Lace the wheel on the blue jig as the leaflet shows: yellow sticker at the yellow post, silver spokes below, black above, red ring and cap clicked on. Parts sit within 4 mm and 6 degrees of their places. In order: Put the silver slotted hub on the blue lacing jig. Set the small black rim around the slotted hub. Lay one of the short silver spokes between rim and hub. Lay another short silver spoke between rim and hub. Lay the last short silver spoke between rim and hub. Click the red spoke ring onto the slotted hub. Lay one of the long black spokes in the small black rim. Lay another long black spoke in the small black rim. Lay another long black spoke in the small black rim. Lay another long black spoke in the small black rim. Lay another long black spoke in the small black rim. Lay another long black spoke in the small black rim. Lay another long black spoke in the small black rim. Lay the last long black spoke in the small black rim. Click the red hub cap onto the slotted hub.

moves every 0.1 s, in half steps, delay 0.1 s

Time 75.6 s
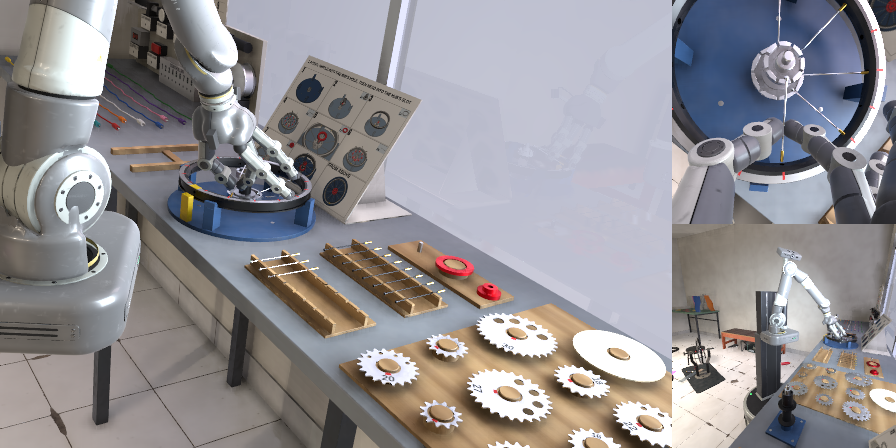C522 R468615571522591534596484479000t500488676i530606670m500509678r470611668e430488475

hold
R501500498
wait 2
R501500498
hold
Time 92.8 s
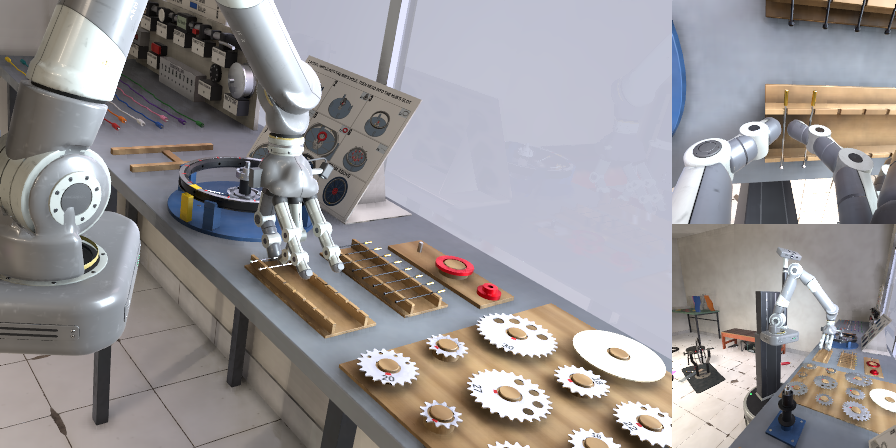C522 R493629529507599490559488420006t500485676i530624657m500514678r470622660e442492482

Rt500505500m500495500
Rt500501500m500499500
Rt500503498i500498501m500495497r500502498
Ri500495504m500494497r500498501
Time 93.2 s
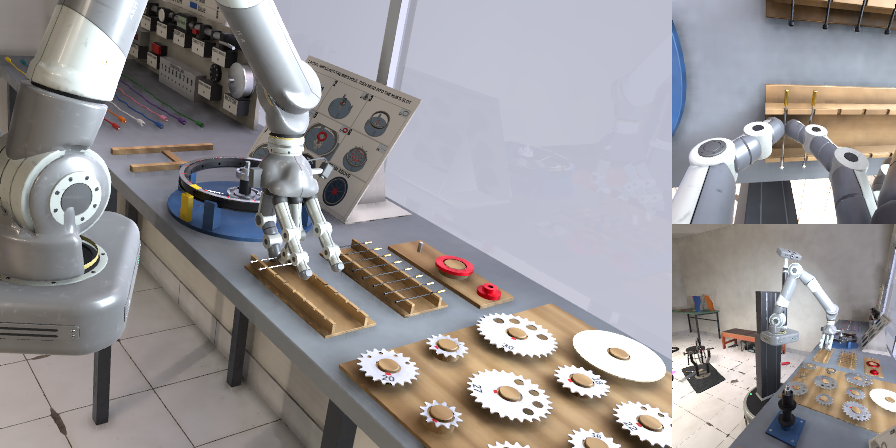C522 R493629529507599490559488420000t500488676i530624657m500511679r470621660e442492482

Rt500504498i500493506m500493497r500496503
Ri500492506m500494498r500497503
R500498500i500492506r500499500
R500484500i500493505r500501499
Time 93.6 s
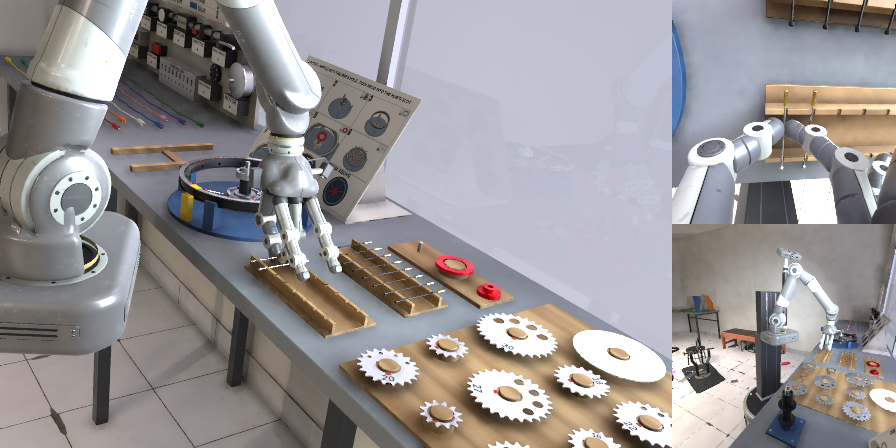C522 R493629529507599490559488420000t500488675i530618663m500510678r470614666e442492482

R500466500500496500500i500493505r500499501
R497442503497472501500i500494504r500494504
R490426513495446502500r500496503
R473430538492426503500r500499500
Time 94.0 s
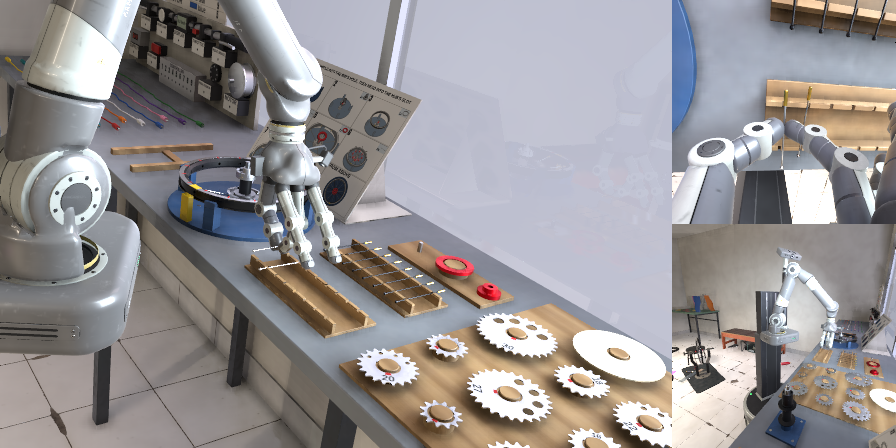C522 R493622529508599490566487426000t500488675i530609669m500510678r470613667e438490478

R458446563492416503500i500498501r500499500
R449458580490412502500
R443462589489410500500r500496503
R440470590490412498500
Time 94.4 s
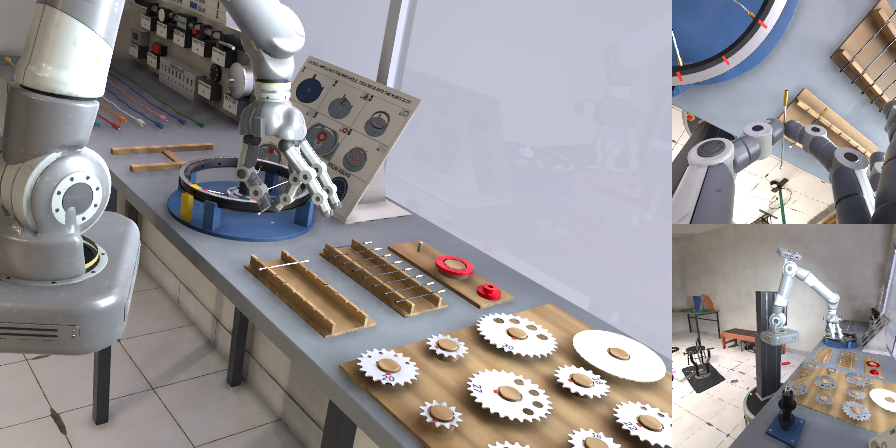C522 R485609542513599491597486479000t500488675i530606671m500510678r470609668e433489475

R440476590492412499500
R441484592493412497500r500499500
R444492591493412495500r500501499
R442498591496414494500
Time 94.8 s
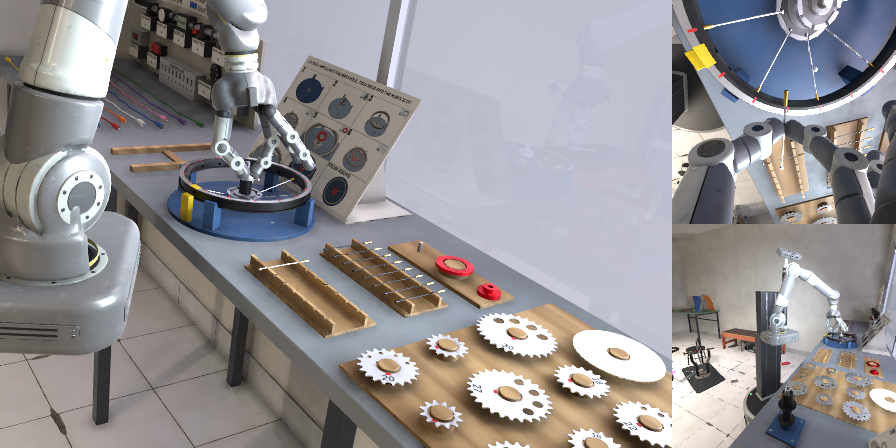C522 R471603565521598496583485553000t500488675i530606671m500510678r470606671e433491483

R445500590498416495500r500499500
R445502588499416493500
R447510584498420488500
R457532560495444476500
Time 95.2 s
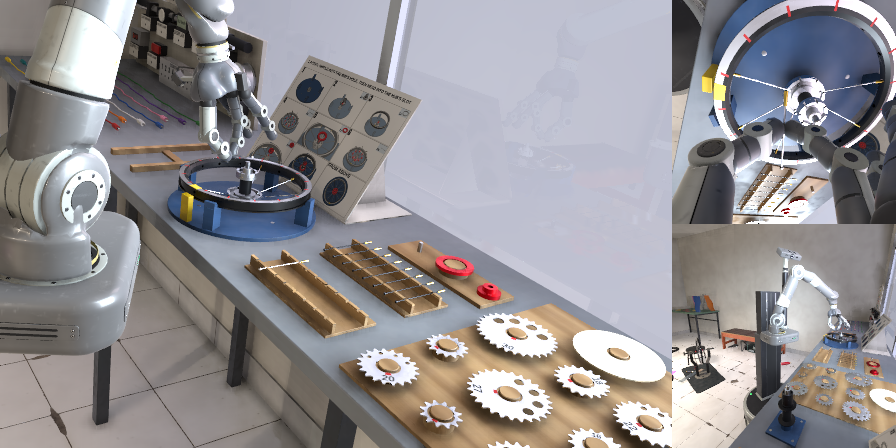C522 R460603582524597506540484590000t500488675i530606671m500510678r470606671e434493489

R471552533494470467500
R480550516498486475500
R490536504
R499518497502500496500
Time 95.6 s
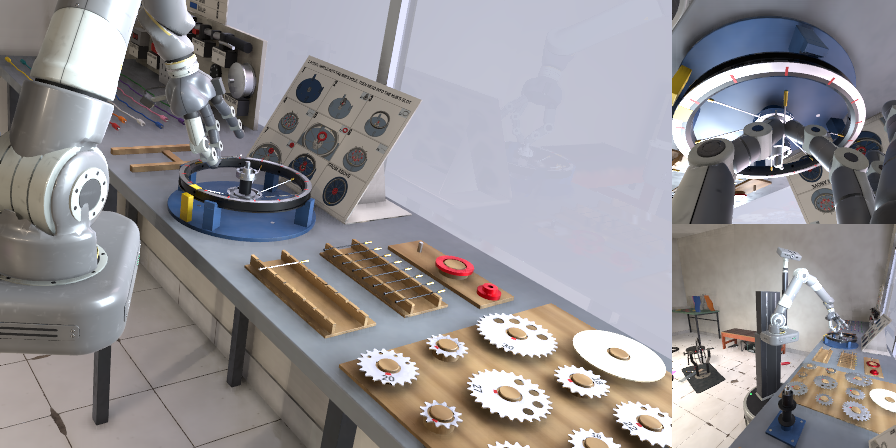C522 R453612592539591511509485598000t500488675i530606671m500509678r470605671e432497500

R502508496
hold
hold
R498502499501502503500
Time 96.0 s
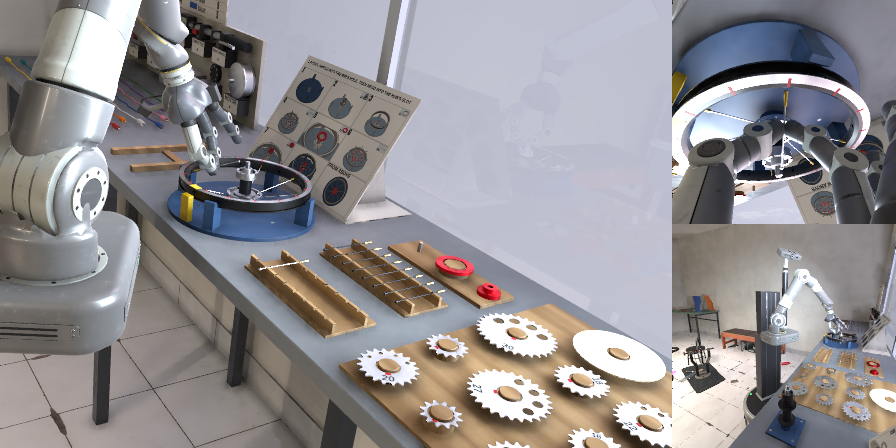C522 R453614592541591511508484598000t500488675i530606671m500509678r470605671e432498501

R494506499502502505500
R491508501503500508500
R493506501502500512500
R496506498504500517500
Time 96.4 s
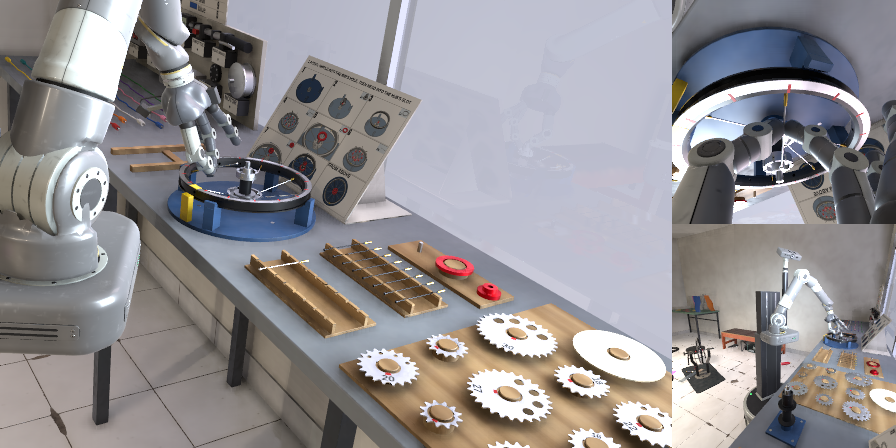C522 R451615592538592512509483598000t500488675i530606671m500509678r470605671e432497501

R498510499508498523500
R502510496512498529500
R506510496515498532500
R508510497516498533500
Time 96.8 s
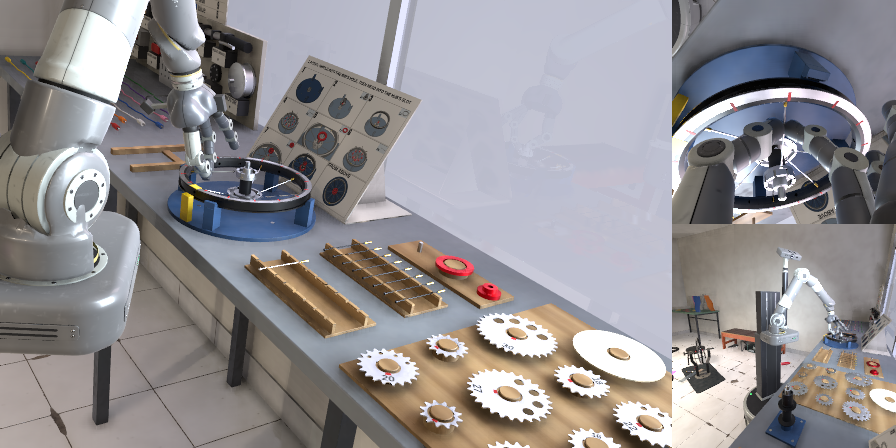C522 R450618592522596517511480597000t500488675i530606671m500509678r470605671e437496497

R506510496518500534500
R506510496518500534500
R505510498517500531500
R505510498514502528500
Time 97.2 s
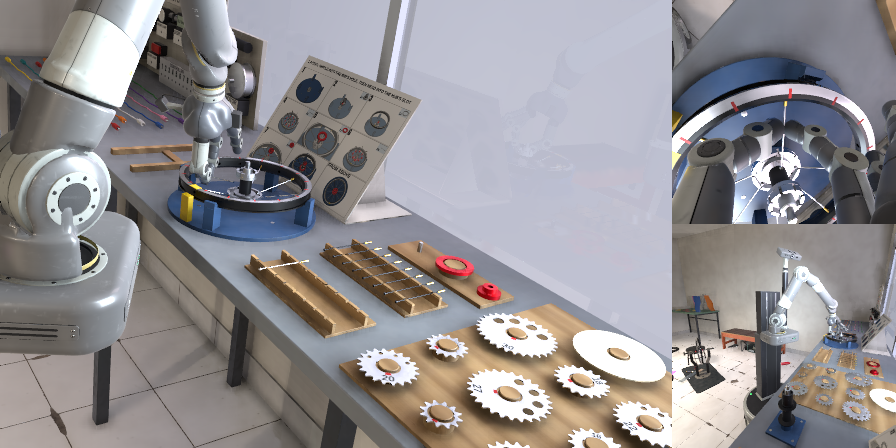C522 R451620591499596530517471594000t500488675i530606671m500509678r470605671e446496491

R503510497511502524500
R501508498507500518500
R502504501505500515500
hold
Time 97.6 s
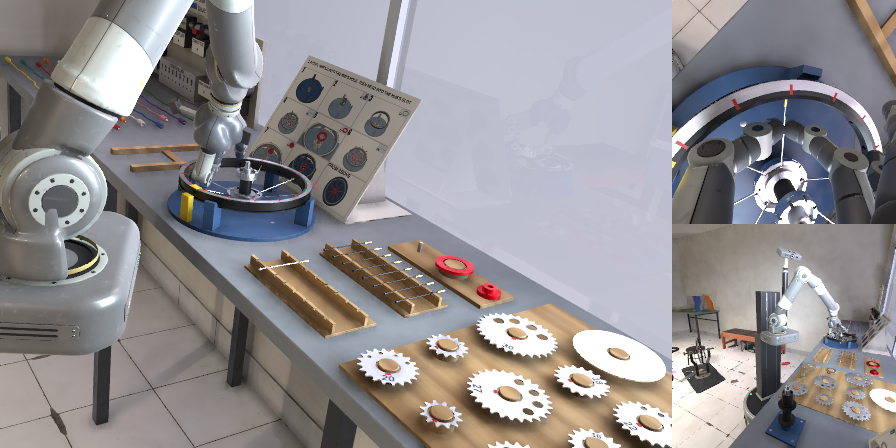C522 R451622591483591537523467591000t500488675i530606671m500509678r470605671e457498487

hold
hold
Rt500502499m500497499
Rt500499500m500499500
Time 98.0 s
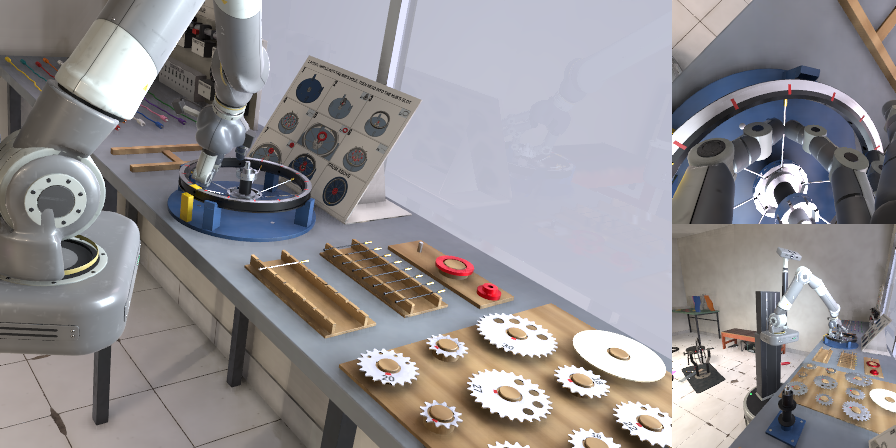C522 R451622591480590538524467591000t500488675i530606671m500509678r470605671e460499486

Rt500498500m500502500
Rt500497500m500503500
hold
hold
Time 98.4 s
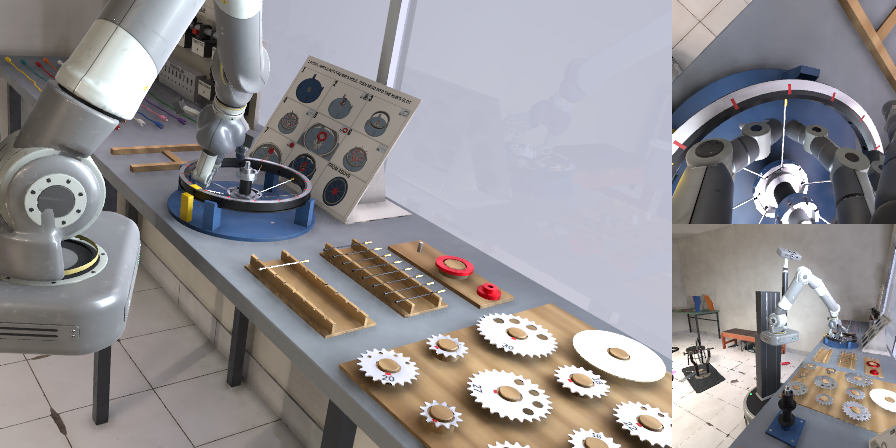C522 R451622591480590538524467591001t500486676i530606671m500511678r470605671e460499486

R500492500t500499500i500509494m500501500r500509494
R500476500500504500500t500499500i500514490m500501500r500513492
R499452497498518499500i500515489r500513491
R499426493495540496500i500511492r500510492
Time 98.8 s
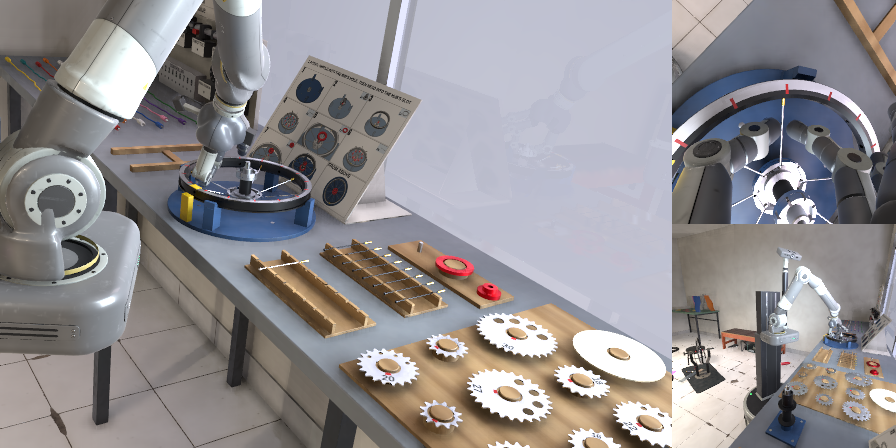C522 R451620592480590539525467591005t500485676i530613666m500513678r470613666e459498485

R509424478492558494500i500506495r500507494
R527440451489570495500i500503497
R548464427488576497500
R559482412487576499500
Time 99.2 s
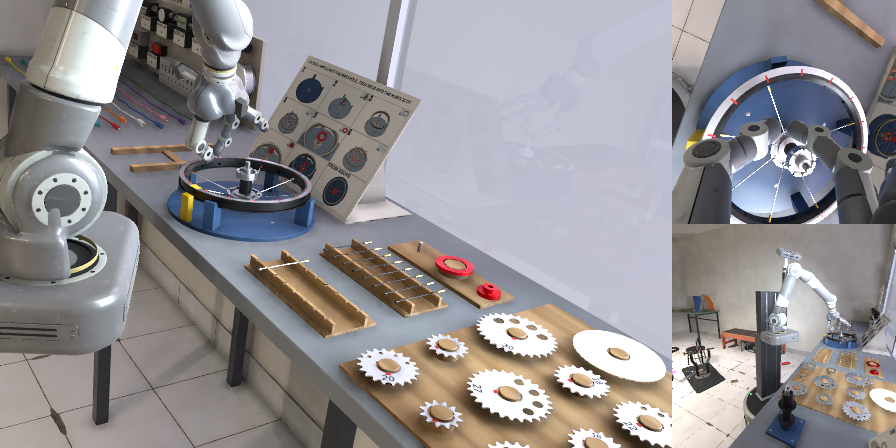C522 R454605586499593538559470575006t500484676i530623658m500513678r470624658e438490477

R565496404487574501500
R567502403487574501500i500501500
R568506401486574503500
R567512403485574505500
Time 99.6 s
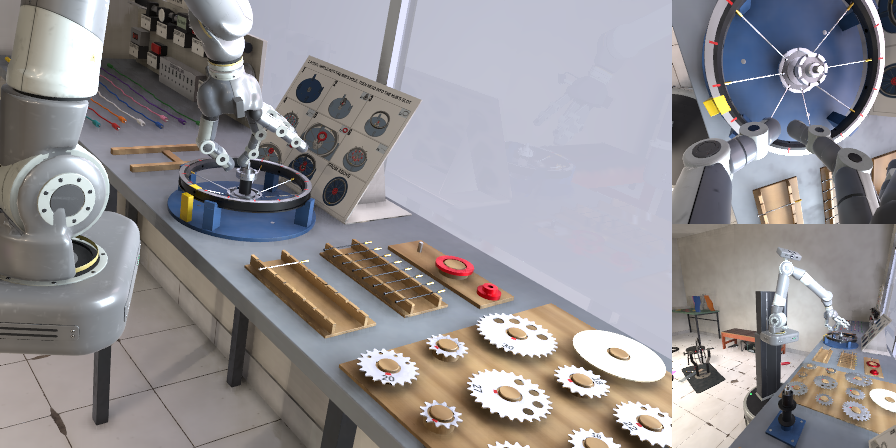C522 R468603566516595525591476533006t500484676i530625657m500513678r470624657e427487468

R567520403487574505500
R567526404489574506500
R567530404490574509500
R566536406492574509500
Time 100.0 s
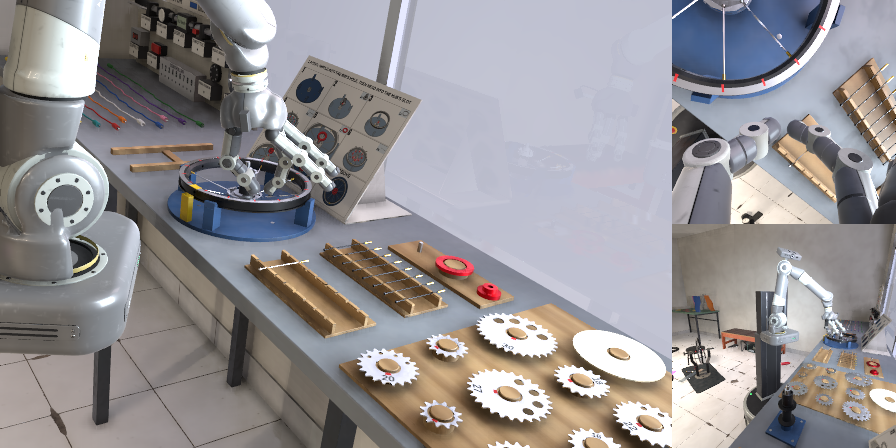C522 R483606544520598507596481480006t500484676i530625657m500513678r470624657e427487466

R563544414493574510500
R550556428495572511500
R534566451496560509500
R516568478498538506500
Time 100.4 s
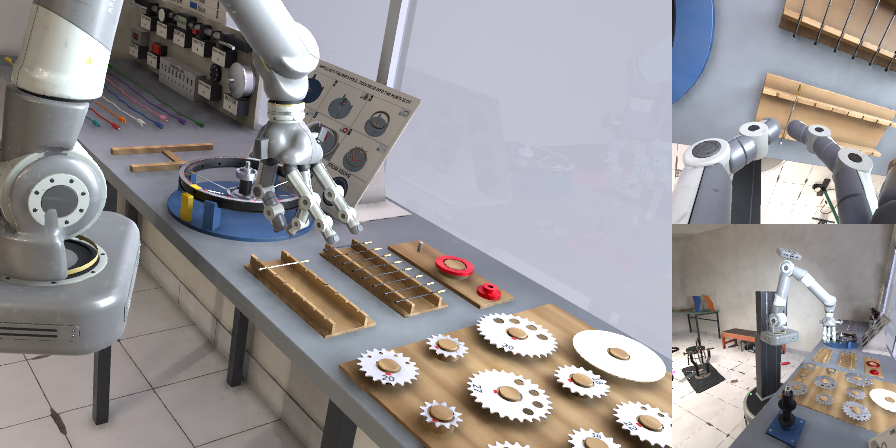C522 R496616525511599494572487432006t500484676i530625657m500513678r470624657e436488470

R504558495499518502500
R498540499
R498520499
R500506500
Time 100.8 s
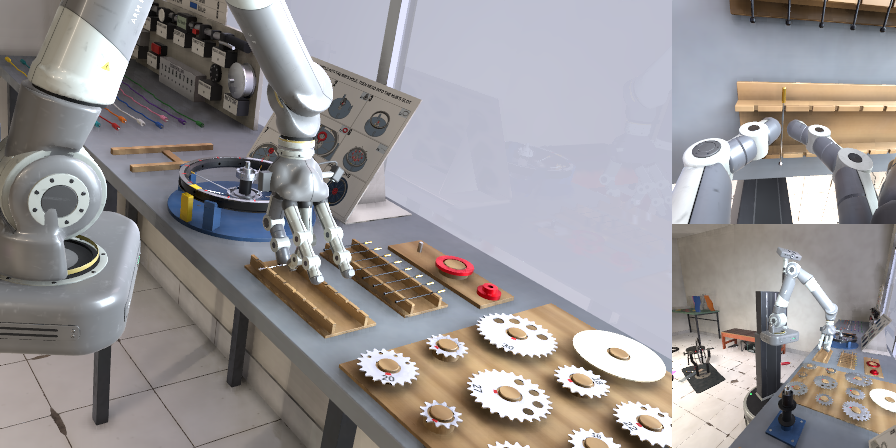C522 R497628523507599491558489419006t500484676i530625657m500513678r470624657e446491475

hold
R500500500
hold
Rt500504500m500495500
hold
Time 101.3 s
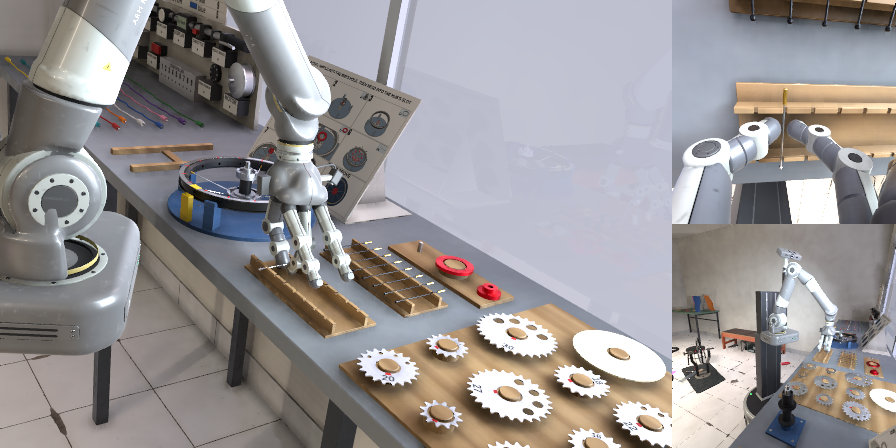C522 R497629523507599491559488420006t500484676i530625657m500513678r470624657e446491476

Rt500504500m500495500
Rt500502500m500499500
Rt500502499i500499501m500495498r500498501
Rt500503499i500495504m500494497r500493506
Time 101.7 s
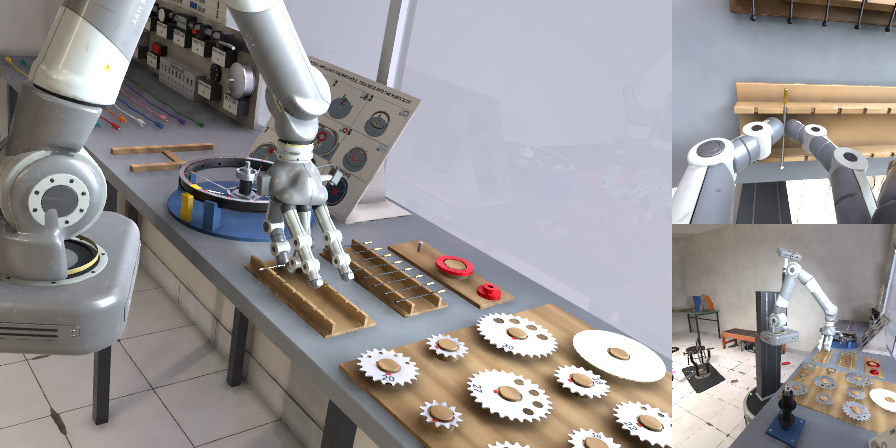C522 R497629523507599491559488420000t500487676i530625657m500510679r470624657e446491476

Rt500504498i500493506m500493497r500493506
Ri500493506r500492506
R500494500i500492506r500492506
R500480500r500492506
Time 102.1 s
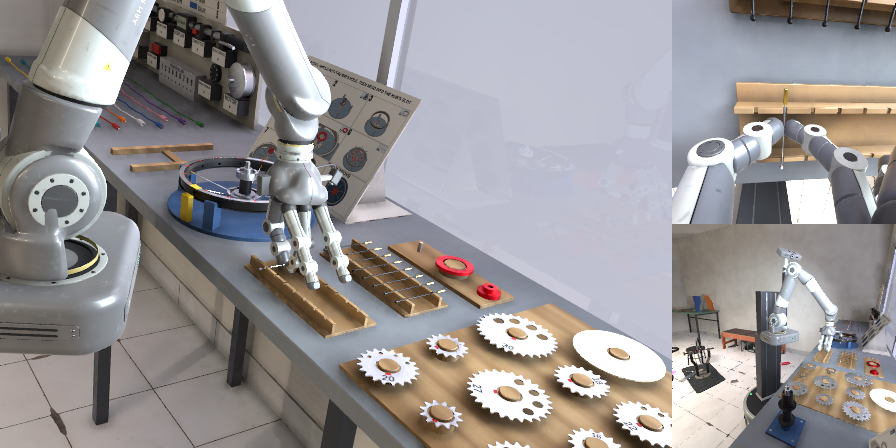C522 R497629523507599491559488420000t500488675i530618663m500509678r470615664e446491476

R499458502497494501500r500492505
R497432507497478503500i500495503
R486424527494460504500i500495503
R471434564492448503500i500495503r500498501
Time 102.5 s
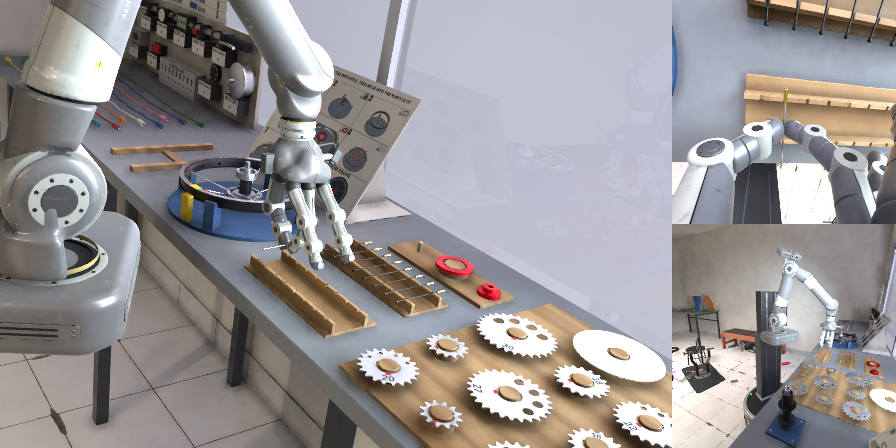C522 R497618524507599490567488427000t500488675i530611668m500509678r470607670e441489472

R458450593492442503500i500496503
R451462605492442503500
R450468607492444503500
R451472605490446502500
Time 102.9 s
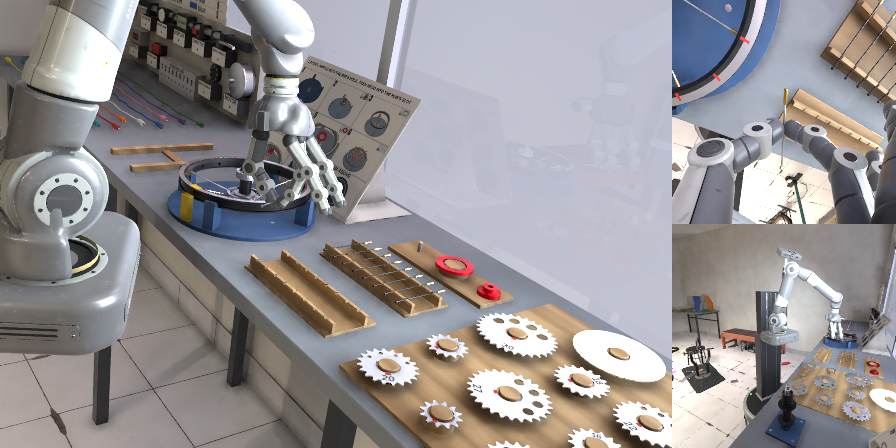C522 R488607544510599488592486463000t500488675i530606671m500509678r470605671e439490475

R452478603491448501500i500501499
R453486602494448499500
R454494598494450499500
R456500594494452498500i500499500
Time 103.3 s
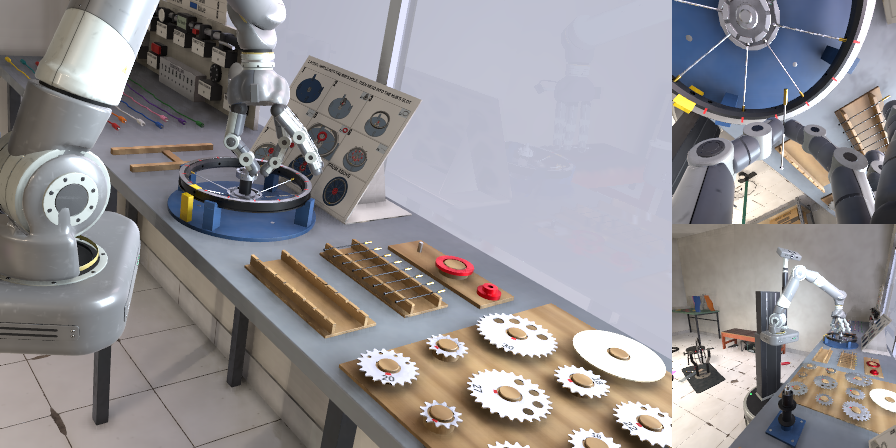C522 R477603567515598487599485504000t500488675i530607670m500509678r470605671e444494487

R456502594494454498500
R454502593497452497500
R457504592495452496500
R457506591493454495500
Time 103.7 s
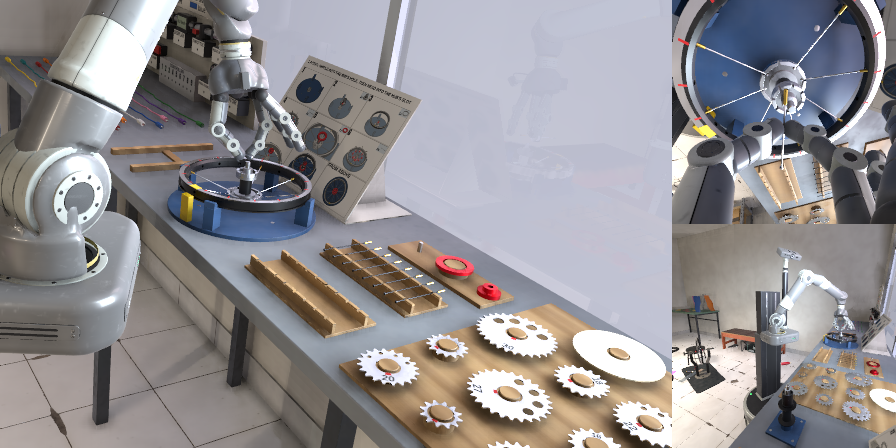C522 R468603588522597489590484540000t500488675i530605671m500509678r470605671e447501501

R463518578489462491500
R474542552479476482500
R483554530477488482500
R491546516487496490500
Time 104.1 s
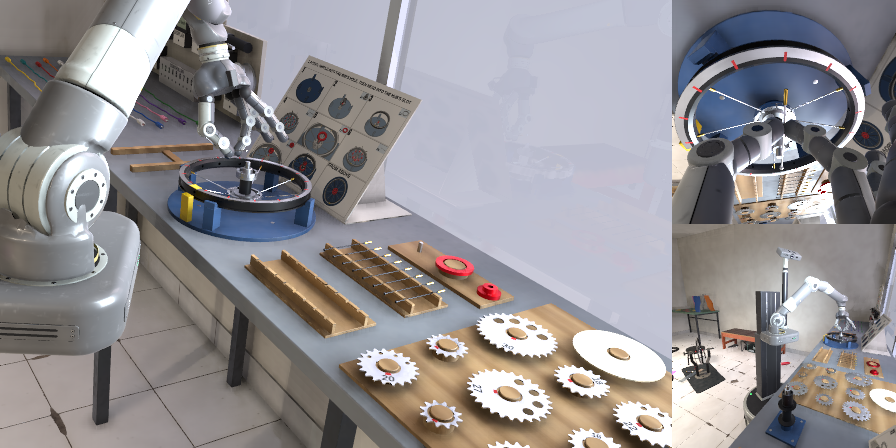C522 R461609602533593483577484562000t500488675i530605671m500509678r470605671e444512519

R498528504495500496500
R501510498
hold
hold
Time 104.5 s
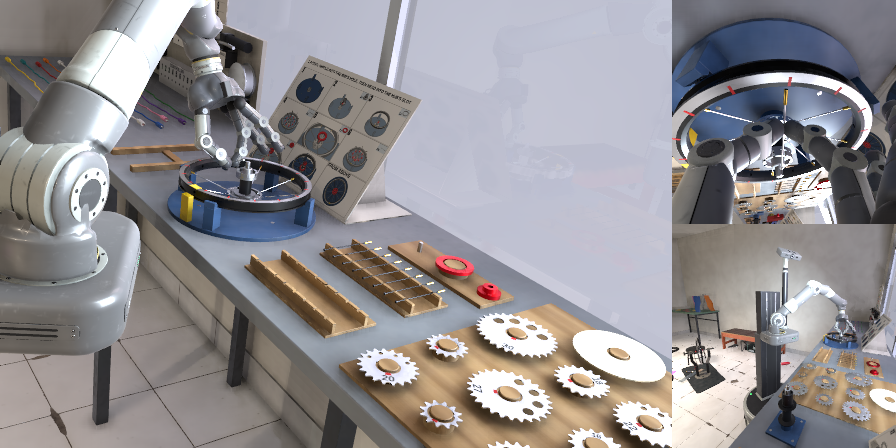C522 R460615604536591479576485563000t500488675i530605671m500509678r470605671e442518526

hold
hold
R498502504503500499500
R496504505506502501500
